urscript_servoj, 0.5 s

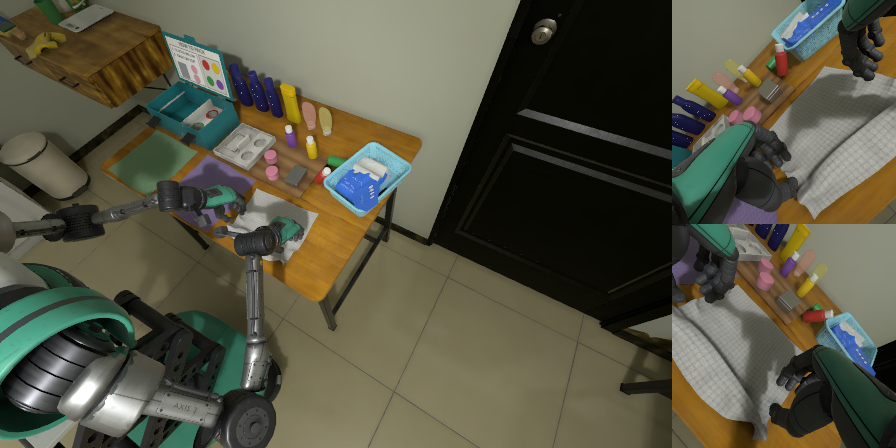R joints 14 47 -11 124 37 -73 20, 485 -240 760, -1 0 -100, 98 22 -1, 24, tips 15 27 124, 21 66 125, 4 68 125, -13 67 121, -28 70 109. L joints 47 12 -56 106 10 -88 45, 495 -52 760, 0 1 -100, -97 25 0, 22, tips 16 -30 123, 21 -67 125, 4 -67 125, -12 -67 122, -28 -69 109. Torso joints 170. Base. Camera 227 -613 1528, 42 30 -86, 48 -87 -7
servoj([0.2530, 0.8288, -0.1924, 2.1704, 0.6488, -1.2691, 0.3555]) # right
rq_move(190) # right
set_thumb([0.015, 0.027, 0.124]) # right
set_index([0.021, 0.066, 0.125]) # right
set_middle([0.004, 0.068, 0.125]) # right
set_ring([-0.013, 0.067, 0.121]) # right
set_little([-0.028, 0.070, 0.109]) # right
servoj([0.8153, 0.2166, -0.9705, 1.8565, 0.1683, -1.5397, 0.7811]) # left
rq_move(197) # left
set_thumb([0.016, -0.030, 0.123]) # left
set_index([0.021, -0.067, 0.125]) # left
set_middle([0.004, -0.067, 0.125]) # left
set_ring([-0.012, -0.067, 0.122]) # left
set_little([-0.028, -0.069, 0.109]) # left
set_torso([0.170])
set_base([0.000, 0.000, 0.0000])

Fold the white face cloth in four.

servoj([0.3390, 0.7766, -0.2668, 2.0246, 0.6364, -1.2084, 0.2861]) # right
rq_move(182) # right
set_thumb([0.015, 0.025, 0.124]) # right
set_index([0.021, 0.068, 0.125]) # right
set_ring([-0.013, 0.068, 0.121]) # right
servoj([0.8222, 0.1871, -0.9676, 1.7322, 0.1549, -1.4511, 0.7758]) # left
rq_move(184) # left
set_thumb([0.015, -0.026, 0.125]) # left
set_index([0.021, -0.068, 0.126]) # left
set_middle([0.004, -0.068, 0.126]) # left
set_ring([-0.012, -0.068, 0.122]) # left
set_little([-0.028, -0.070, 0.109]) # left
set_base([0.000, 0.000, -0.0001])
